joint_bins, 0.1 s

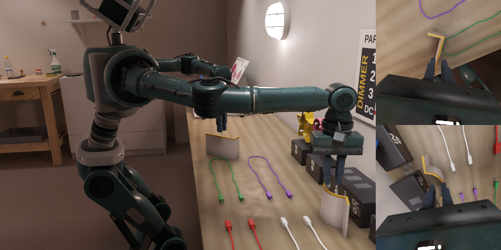R joints 78 64 -72 42 -99 91 92, 469 -634 119, -1 -1 -100, -91 42 0, 16. L joints 88 -8 -92 81 88 -88 33, 380 -133 124, 0 0 -100, -83 -55 0, 16. Torso joints 360. Base. Camera -72 -1232 494, 26 92 -28, 96 -29 -5

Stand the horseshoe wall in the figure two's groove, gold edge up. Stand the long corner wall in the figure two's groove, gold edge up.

128 128 128 128 128 128 128 37 128 128 128 128 128 128 128 37 128 128 128 128
